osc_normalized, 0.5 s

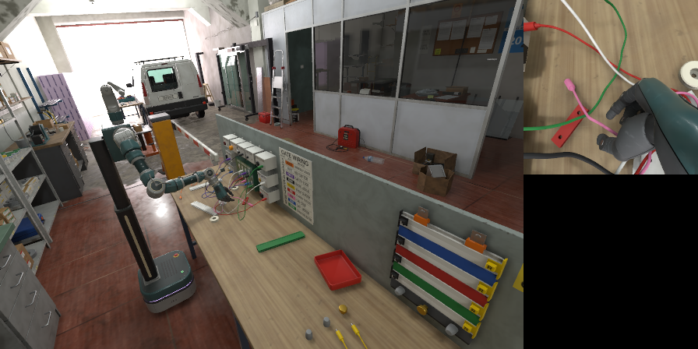R 551 -423 922, 66 11 -74, -31 -85 -41, 13, tips 15 27 124, 15 67 126, 7 44 75, -10 40 66, -21 39 60. Base. Camera 87 -1814 1763, 40 80 -44, 86 -49 -11

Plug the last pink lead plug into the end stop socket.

[0.032, 0.003, -0.033, -0.008, 0.010, 0.000, 0.79, 0.000, 0.018, 0.000, 0.002, -0.030, -0.001, 0.000, 0.000, 0.000, 0.000, 0.000, 0.000, 0.000, 0.000, 0.000, 0.000, 0.000, 0.000]
